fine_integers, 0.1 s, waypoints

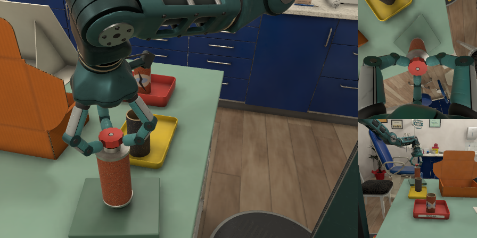R 271 483 1016, -1 0 -100, -86 51 1, 38, tips 0 -26 136, 25 14 136, -23 13 136. Base. Camera -33 720 1320, 48 -67 -56, -80 -60 4
27127,48277,101571,15511,-27291,-96,3772,0,-2633,13579,2476,1430,13574,-2300,1328,13586,0,0,0

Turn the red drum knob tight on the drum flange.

27116,48255,101513,21243,-23092,-83,3679,0,-2633,13479,2459,1462,13558,-2290,1364,13574,-4,-1,-3
